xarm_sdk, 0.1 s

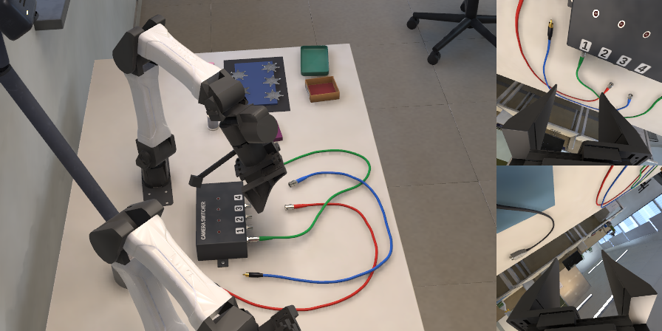R 292 -360 123, 79 47 -39, -27 85 46, 75. L 274 47 125, 40 -19 -90, 3 98 -19, 75. Camera 128 -1254 1316, 8 76 -64, 99 -14 -5
right.set_servo_cartesian([291.8, -360.4, 123.4, 130.8, 53.0, 155.2])
right.set_gripper_position(850)
left.set_servo_cartesian([274.5, 47.4, 124.6, -168.1, 23.7, -177.2])
left.set_gripper_position(847)

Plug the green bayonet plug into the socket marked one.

finish()
